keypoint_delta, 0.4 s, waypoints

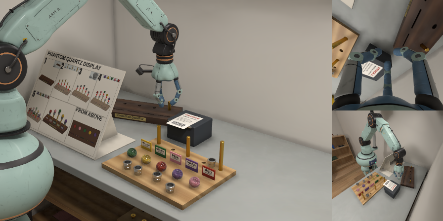R 2 571 1469, 2 100 1, 55 -2 84, 32, tips 0 -23 147, 21 12 146, -21 12 146. Base. Camera 683, 0 38 92, 100 -1 0

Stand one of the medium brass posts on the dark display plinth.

R482492359482499502510501490i501500500m500500500
